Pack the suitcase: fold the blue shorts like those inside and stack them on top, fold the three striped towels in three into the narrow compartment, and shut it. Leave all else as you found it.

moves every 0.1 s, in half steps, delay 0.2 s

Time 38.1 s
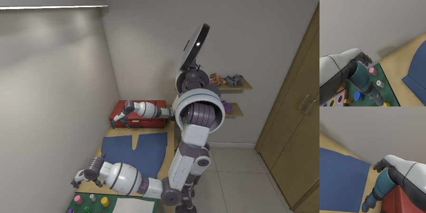C534 R399733508500600500400500509119t521486652i530630654m506630655e525725539 L378728371499600500600500490119t521513652i530370654m506370654e504725356

hold
Re498492520
Re495476550
Re491466566
Re491462570
Re489460567
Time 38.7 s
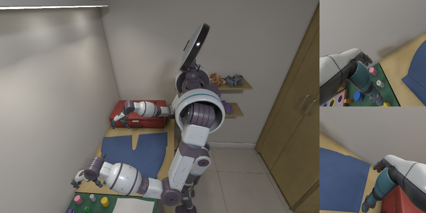C534 R399733508500600500400500509119t521486652i530630654m506630655e523721547 L378727371499600500600501490119t521513652i530370654m506370654e504725356

Re488456565
Re486454562
R500500500e487452559
Re485452556
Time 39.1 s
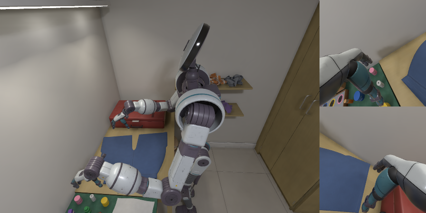C534 R399733507500600500400500509119t521486652i530630654m506630655e521711562 L378728371499600500600501490119t521513652i530370654m506370654e504725356

Re484450554
Re485450550
Re484448546
Re482448543
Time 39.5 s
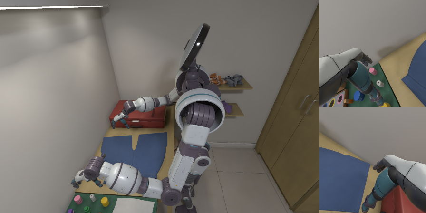C534 R399734507500600500400500509119t521486652i530630654m506630655e517701573 L378728371500600500600500490119t521513652i530370654m506370654e504725356

Re481450541
Re481450537
Re480448533
Re481448531
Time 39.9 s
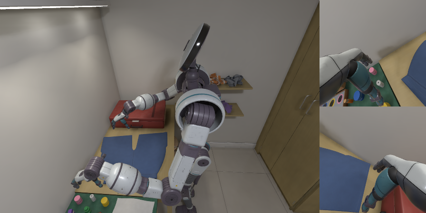C534 R399734507500600500400500509119t521486652i530630654m506630655e513690581 L378728371500600500600500490119t521513652i530370654m506370654e504725356

Re481452529
Re482452527
Re481450522
Re481452520
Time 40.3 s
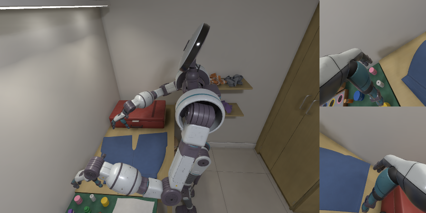C534 R399734507500600500400500509119t521486652i530630654m506630655e508679587 L378728371500600500600500490119t521513652i530370654m506370654e504725356

R500500502e482454518
Re482454516
Re480452514
R500498500e481454512
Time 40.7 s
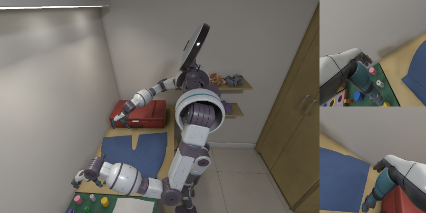C534 R399734508500600500400500509119t521486652i530630654m506630655e504669591 L378728371500600500600500490119t521513652i530370654m506370654e504725356

Re481456512
Re479456510
Re480456508
Re480456506
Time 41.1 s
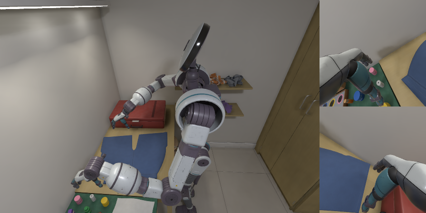C534 R399733508500600500400500509119t521486652i530630654m506630655e499659593 L378728371500600500600500490119t521513652i530370654m506370654e504725356

Re480456506
Re481456504
Re481458502
Re480456500
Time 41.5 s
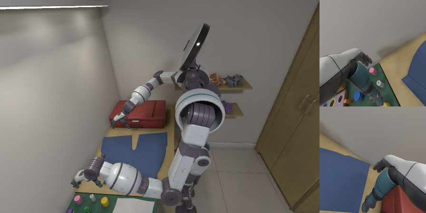C534 R399734508500600500400500509119t521486652i530630654m506630655e495649595 L378728371500600500600500490119t521513652i530370654m506370654e504725356

Re478456499
Re478456499
Re478458497
Re479456495
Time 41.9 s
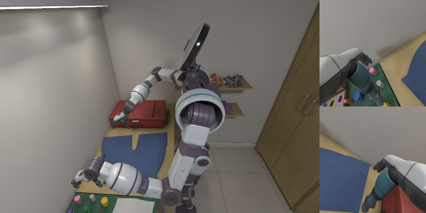C534 R399734508500600500400500509119t521486652i530630654m506630655e490640594 L378728371500600500600500490119t521513652i530370654m506370654e504725356

Re479454493
Re477454491
R500500498e476454488
Re476454488
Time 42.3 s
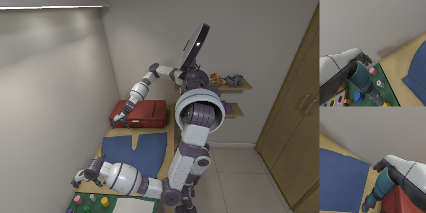C534 R399733508500600500400500509119t521486652i530630654m506630655e486630593 L378728371499600500600501490119t521513652i530370654m506370654e504725356

R500494498500502500500e480458489
R509480498500508500500e491470496
R517460498500514500500e503478503
R526444495500522500500e507478506
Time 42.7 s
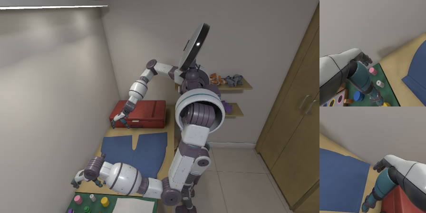C534 R400732507500600500401500512119t521486652i530630654m506630655e482622591 L378728371500600500600500490119t521513652i530370654m506370654e504725356

R532432493500528500500e503476503
R537430492500532498500e500476500
R534430493502534498500e495476497
R534438495502534498500e492478492
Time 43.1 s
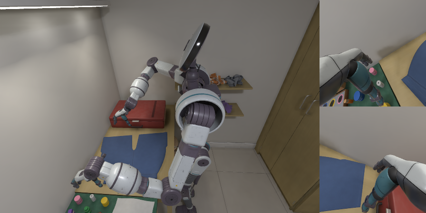C534 R407718506499600499405500531119t521486652i530630654m506630655e484617592 L378728371500600500600500490119t521513652i530370654m506370654e504725356

R534448495500534498500e486482489
R532452495500534498500
R532454495503534497500
R532452495502534498500e479478483
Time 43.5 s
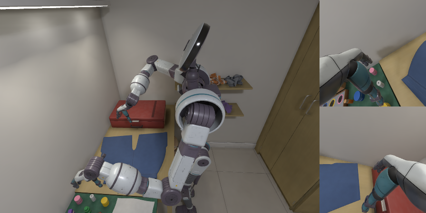C534 R413707506499600499414500552119t521486652i530630654m506630655e483614592 L378728371500600500600500490119t521513652i530370654m506370654e504725356

R532456495500534498500e478468479
R532458495500534498500e478472479
R530458494502534498500e478482481
R530462496503534497500e480488481
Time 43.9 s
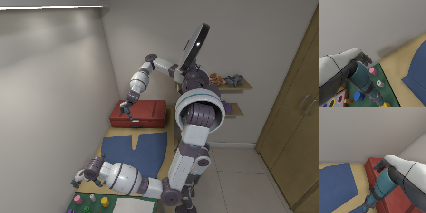C534 R420697505499600499431500572119t521486652i530630654m506630655e480609589 L378728371500600500600500490119t521513652i530370654m506370654e504725356

R528464496501534496500e480488481
R528468496500534498500e480484481
R528472496500534498500e478472479
R528472496500534498500e481458475
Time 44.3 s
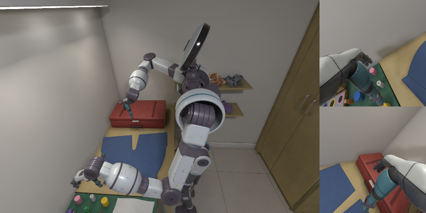C534 R427688504499600500454500589119t521486652i530630654m506630655e475605585 L378728371500600500600500490119t521513652i530370654m506370654e504725356

R526474495500534498500e482452471
R526480495501534496500e482452471
R523486497501534496500e482454471
R519490498500532498500e487456475
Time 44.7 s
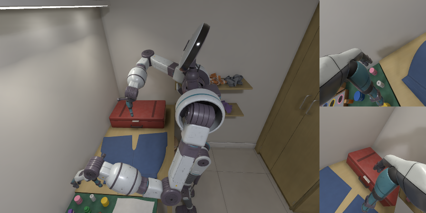C534 R433682504499600500478500598119t521486652i530630654m506630655e472596580 L378728371500600500600500490119t521513652i530370654m506370654e504725356

R517494498500526498500e489458475
R513496497500518498500e492466480
R509500498500512498500e495478485
hold
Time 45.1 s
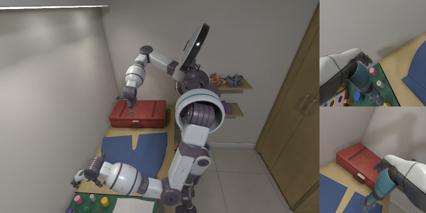C534 R437681503499600500497500600119t521486652i530630654m506630655e470589576 L378728371500600500600500490119t521513652i530370654m506370654e504725356

hold
R500502500
hold
hold
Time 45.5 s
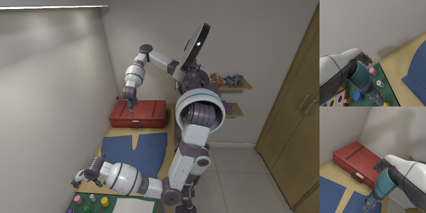C534 R438681503500600500500500600119t521486652i530630654m506630655e470586574 L378728371500600500600500490119t521513652i530370654m506370654e505725356

R495506497502494500500t500501500i500499500m500499500
R487512493503486503500t500504501i500496501m500496500
R480518489505480503500t500507501i500493501m500492500
R474522486505474505500t500509501i500491501m500490500
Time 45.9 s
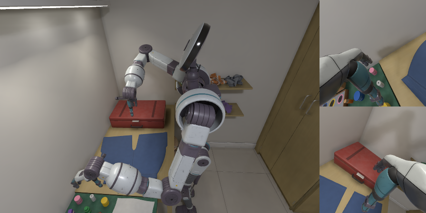C534 R436682503499600501495499600119t521488652i530628654m506629654e469586573 L378728371500600500600500490119t521513652i530370654m506370654e504725356

R472526488507470506500t500510500i500490500m500489500
R474528488507468506500t500511500i500490500m500489500
R474528490506466508500t500511500i500490500m500489500e485502482
R476528490506466508500t500507501i500497500m500497500
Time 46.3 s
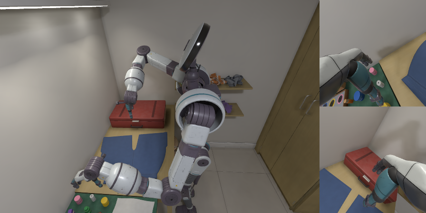C534 R430688500495600506474493596095t522500653i530615655m506616654e465588569 L378728371500600500600500490119t521513652i530370654m506370654e504725356

R477526493508466508500t500502500i500501500m500499500
R477526493508466508500t500501500i500499500m500498500
R480528496506468508500t500505500i500496500
R482528496506468508500t500514500i500490500m500494500e500520508
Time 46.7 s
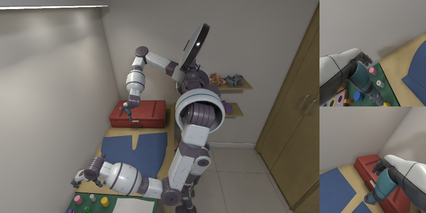C534 R424694498489599510451486586085t522506653i530612655m506611654e462589567 L378728371499600500600500490119t521513652i530370654m506370654e504725356

R484526497506466508500t499500500i500500499m500499500e505536522
R486528499506466508500t500496500i500501500e511546531
R487528501506466508500e517550535
R490524500506466508500e523548536
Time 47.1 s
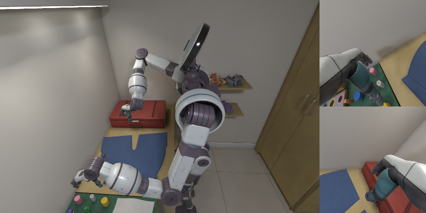C534 R421700497482598512432479570077t521511654i530608654m506608654e462595570 L378728371500600500600500490119t521513652i530370654m506370654e504725356

R492526500506466508500e526548539
R494528501506466508500e530548541
R495528503506466508500e536548543
R495526503506468508500e539546544
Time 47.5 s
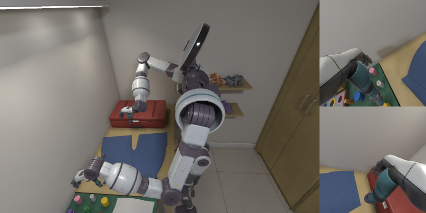C534 R418705497475596512417472549080t522508654i530608655m506608654e467605577 L378728371500600500600500490119t521513652i530370654m506370654e504725356

R500526502506470508500e540546542
R502526502506476510500e535552535
R503526503505496515500e515570516
R503526505503514521500e495588493
